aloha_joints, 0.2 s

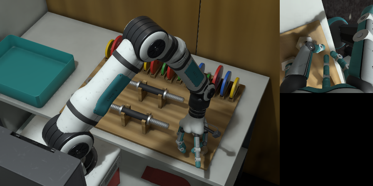R joints 29 44 107 -13 49 -126, 408 -243 61, -37 1 -93, -28 95 12, 23, tips 0 -19 146, 111 -36 131, 12 16 147, -11 16 147, -112 -37 129. Torso joints 737. Base. Camera -482 -537 1354, 60 33 -73, 45 -89 -3
[0.507, 0.771, 1.866, -0.235, 0.859, -2.199, 0.14, 0.000, -0.019, 0.146, 0.111, -0.036, 0.131, 0.012, 0.016, 0.147, -0.011, 0.016, 0.147, -0.112, -0.037, 0.129, 0.737, 0.000, 0.000, 0.000]

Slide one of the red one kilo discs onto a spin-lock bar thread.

[0.507, 0.774, 1.858, -0.236, 0.862, -2.198, 0.15, 0.000, -0.019, 0.146, 0.113, -0.037, 0.129, 0.012, 0.016, 0.146, -0.011, 0.016, 0.146, -0.113, -0.037, 0.129, 0.737, 0.000, 0.000, 0.000]
